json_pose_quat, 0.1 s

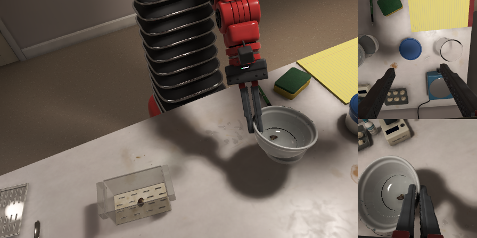R 679 -116 128, 63 -14 -77, -46 -86 -21, 6. L 700 224 349, 0 0 -100, 0 100 0, 80. Camera 989 -363 619, -63 17 -76, 38 92 -11
{"right": {"position": [0.679, -0.116, 0.128], "rotation": [0.020, -0.903, 0.261, -0.341], "gripper": 0.006}, "left": {"position": [0.700, 0.224, 0.349], "rotation": [0.002, 0.000, -1.000, 0.000], "gripper": 0.080}}

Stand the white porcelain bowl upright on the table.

{"right": {"position": [0.678, -0.118, 0.129], "rotation": [0.024, -0.901, 0.264, -0.342], "gripper": 0.000}, "left": {"position": [0.700, 0.224, 0.350], "rotation": [0.001, 0.000, -1.000, 0.000]}}
